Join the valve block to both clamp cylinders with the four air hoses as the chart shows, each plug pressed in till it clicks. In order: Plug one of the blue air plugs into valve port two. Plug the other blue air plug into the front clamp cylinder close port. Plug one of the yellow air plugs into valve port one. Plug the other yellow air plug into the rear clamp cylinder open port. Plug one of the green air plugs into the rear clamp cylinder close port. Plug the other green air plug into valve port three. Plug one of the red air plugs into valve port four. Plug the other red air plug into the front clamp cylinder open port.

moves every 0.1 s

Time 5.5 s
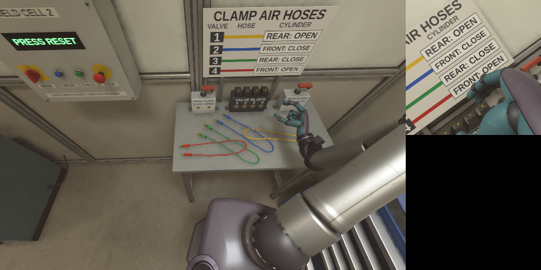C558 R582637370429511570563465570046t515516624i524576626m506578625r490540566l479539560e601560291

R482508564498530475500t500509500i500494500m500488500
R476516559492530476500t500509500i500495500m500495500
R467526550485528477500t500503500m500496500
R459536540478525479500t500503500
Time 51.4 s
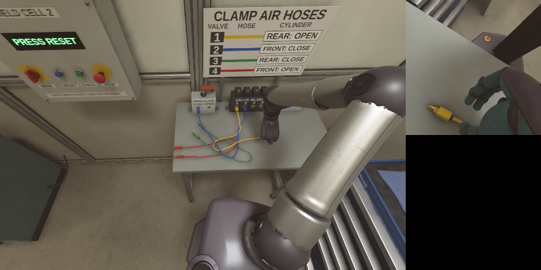C558 R581674361515591538507537407024t515527624i524566625m506567625r490540566l479539560e581556305

R501502501496499501500
R502504504491499503500
R504508508486499505500
R506510511482499506500
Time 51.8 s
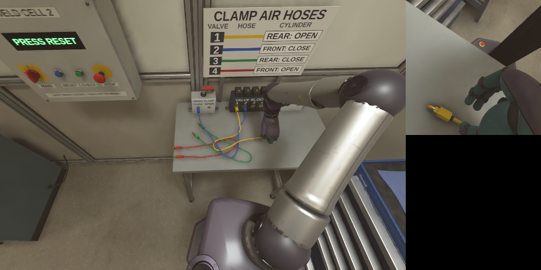C558 R582676362512595528507528404024t515527624i524566625m506567625r490540566l479539560e582560308

R507513512479499507500
R507515511478499507500
R505519509481499506500
R504522506486500504500
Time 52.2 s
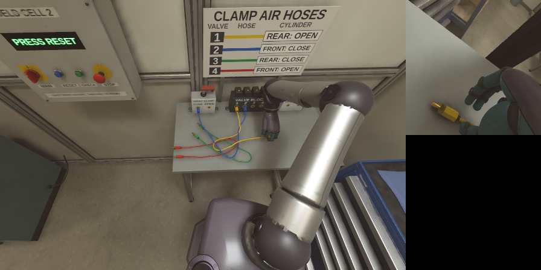C558 R583682365504600506507505400024t515527624i524566625m506567625r490540566l479539560e584575318

R502523503492500503500
R501522501496500501500
R501515500
hold
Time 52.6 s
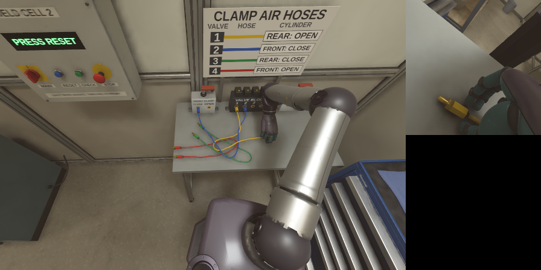C558 R584688365503600500507500400024t515527624i524566625m506567625r490540566l479539560e584584323

hold
R500501499
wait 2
Rt499504500i500495500m500496500
R500501498
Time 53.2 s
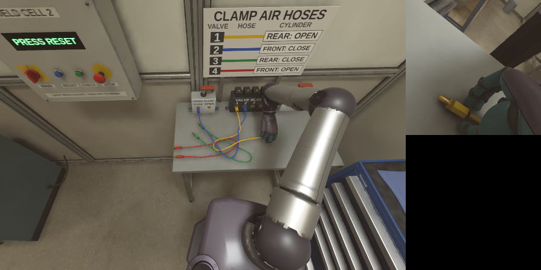C558 R584688366503600500507500400021t515529624i524564625m506565625r490540566l479539560e584584323

Ri500495500m500496500
R500501499t500504500i500495500m500496500
Rt500504500i500495500m500496500
Rt500505500i500495500m500496500
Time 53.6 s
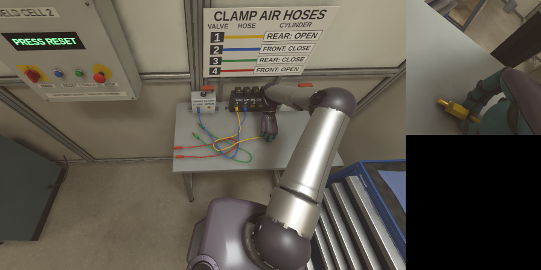C558 R584688366503600500507500400013t515531625i524559626m506560625r490540566l479539560e584584323

Rt500501500i500499500m500496500
Rm500496500
Rm500495500
Rm500495500
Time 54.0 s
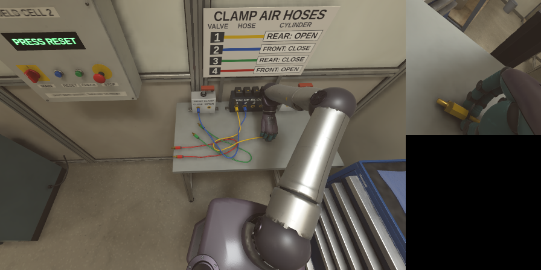C558 R584688366503600500507500400011t515531625i524559626m506555625r490540566l479539560e584584323

Rm500495500
R500500498t500506499i499497499m500499499
R499495498500500499500t501513497i499493498m500497498r500501498l500501498
R499486498500500498500t502519494i498490497m500495496r500500497l501500497
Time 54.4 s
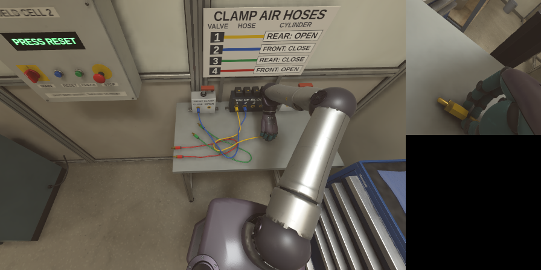C558 R584688366503600500507500400007t514533624i524558625m506553625r490540566l479539559e584584323

R499471499501499494500t502516495i499491497m500495497l501500497
R501459500502497491500t501510497i499494498m499497499r500500497l501500497
R506453504504490489500t501508498i499495498r500500497e481464490
R514454507506482488500l500500498e481462486
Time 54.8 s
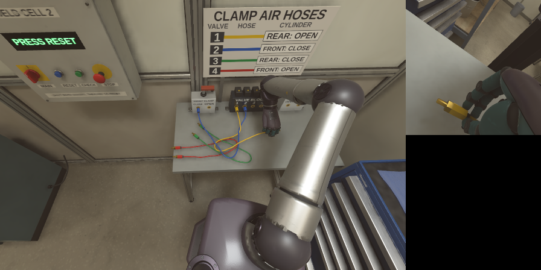C558 R585676366513599504513502401006t514534624i524557626m506553625r490540561l479539555e580576320

R520462511508475489500m500497499r500500497l500500498
R524471513509471490500l500500498
R526478514509469492500
R527483514509468493500r500501498l500501499
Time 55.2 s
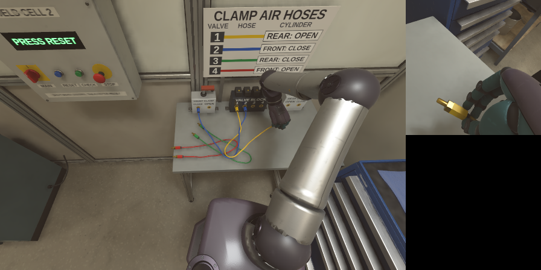C558 R593666372519596519544509411006t514534624i524557625m506552625r490540559l479540553e577565315

R527489514508467494500t502511497i499494498m500496498l500501499
R528494514507467494500t502512496i499493498l500501499
R529499515505466494500t502514496i499492498m500495498r499501499l500501499
R529503516503466494500t502516495i498491497m499494497l500501499
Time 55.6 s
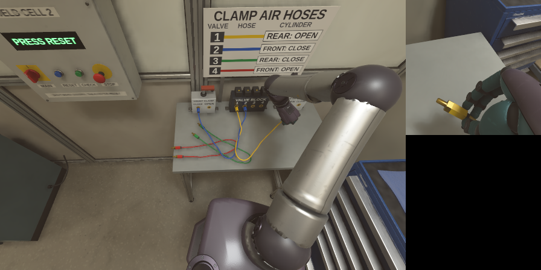C558 R602664378515593533574511434006t515534624i524557626m507552625r490541557l478541552e578559310

R529507516502466494500t502518494i498490496m499493496r500501499
R529511517501466495500t502519493i498490496r500501499
R530515517501466495500
R530517517500466495500r500501499
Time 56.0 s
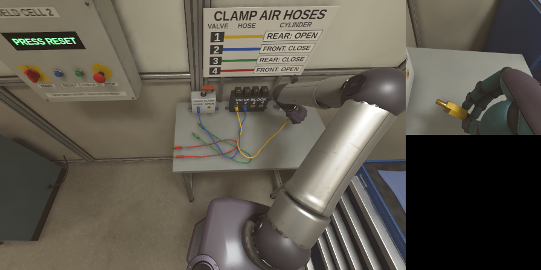C558 R611668384507592538594506467005t514534624i525556625m506552625r490542556l478541551e581559307

R529519516499468495500m500493497r500501499
R526519515499470495500
R522516512499476496500
R516512509499482497500
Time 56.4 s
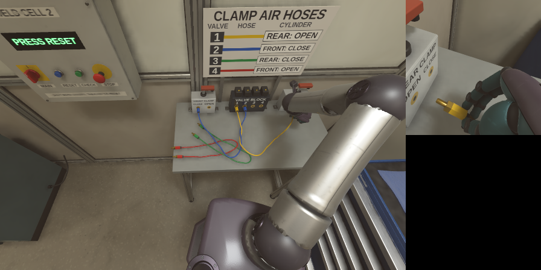C558 R618673389500593538600502496005t515534624i525557626m507552625r490543556l478541551e586562307

R510507505500489498500
R505503502
hold
hold
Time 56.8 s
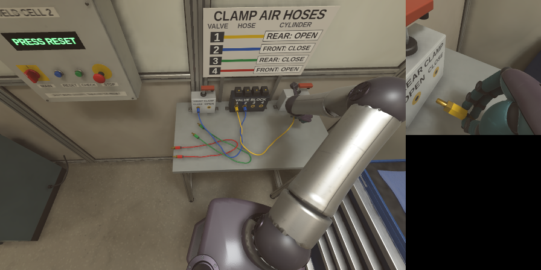C558 R620675390498593537600500505005t515534624i525557626m507552625r490543556l478541551e588563307

hold
R500500501497501500500
R500500502494501500500
R500501505489501500500
R500502507485501500500
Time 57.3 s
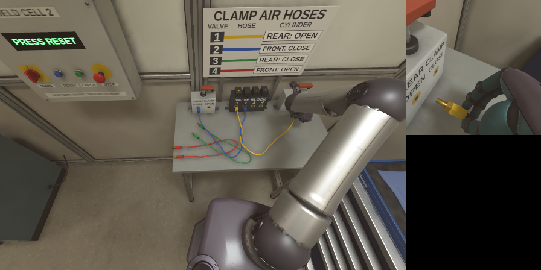C558 R620676391499594534600500504005t515534624i525557626m507552625r490543556l478541551e588565308

R499503509483501500500
R498504511483501500500
R498503512486501500500
R499503512490501500500
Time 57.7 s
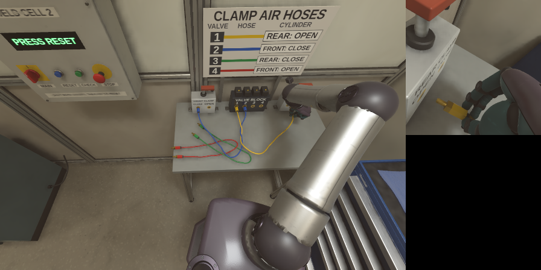C558 R620677394499599514600500503005t515534624i525557626m507552625r490543556l478541551e589571313

R499501509
hold
R500499501
hold
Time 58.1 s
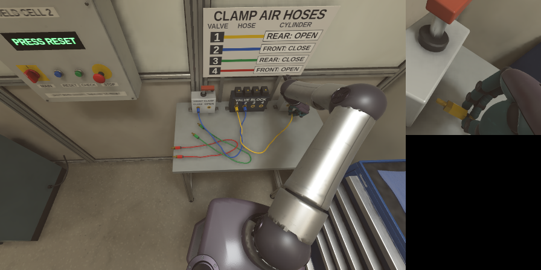C558 R620678396499600510600500502005t515534624i525557626m507552625r490543556l478541551e588575315

hold
R500500501
R500500503499500500500
R500499505
R500499507
